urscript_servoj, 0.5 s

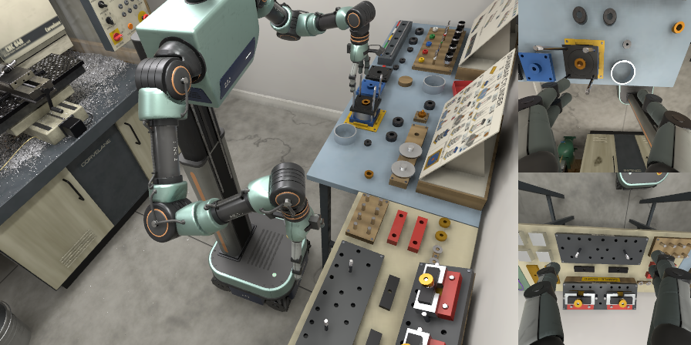R joints 7 41 118 46 -111 -70, 438 -361 1097, 12 2 -99, 0 100 2, 126, tips 0 -75 146, 12 74 147, -12 74 147. L joints 0 45 122 50 -110 107, 393 363 1081, 3 -1 -100, -11 -99 0, 97, tips 0 57 146, 12 -57 147, -12 -57 147. Torso joints 892. Base. Camera 607 -760 1866, -37 57 -74, 91 39 -15
servoj([0.1198, 0.7097, 2.0617, 0.7959, -1.9308, -1.2271]) # right
rq_move(0) # right
set_thumb([0.000, -0.075, 0.146]) # right
set_index([0.012, 0.074, 0.147]) # right
set_middle([-0.012, 0.074, 0.147]) # right
servoj([0.0028, 0.7865, 2.1297, 0.8648, -1.9279, 1.8729]) # left
rq_move(59) # left
set_thumb([0.000, 0.057, 0.146]) # left
set_index([0.012, -0.057, 0.147]) # left
set_middle([-0.012, -0.057, 0.147]) # left
set_torso([0.892])
set_base([0.000, 0.000, 0.0000])

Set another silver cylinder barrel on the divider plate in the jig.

servoj([0.1226, 0.7049, 2.0589, 0.7915, -1.9332, -1.2305]) # right
servoj([-0.1116, 0.3442, 2.0787, 0.3699, -1.9316, 1.6227]) # left
rq_move(58) # left
set_thumb([0.000, 0.058, 0.146]) # left
set_base([0.000, 0.000, -0.0002])
